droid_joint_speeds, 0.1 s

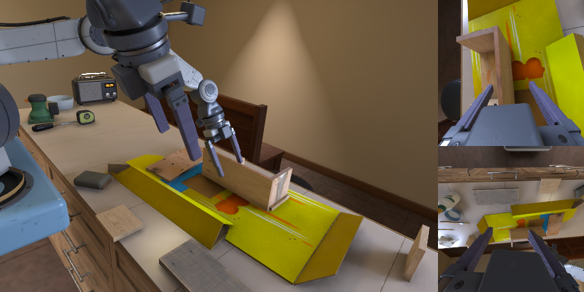R joints 45 -17 144 32 43 120, 519 -299 340, 43 9 -90, 8 99 14, 80. L joints -23 68 57 25 38 -86, 858 -131 107, 20 -37 -91, -98 -2 -21, 80. Torso joints 879. Camera 290 -596 494, 68 62 -40, 70 -71 8

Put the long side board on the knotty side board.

[0.00, 0.00, 0.00, 0.00, 0.00, 0.00, 0.00, 0.00, 0.01, -0.01, 0.00, 0.01, 0.01, 0.00, 0.000]
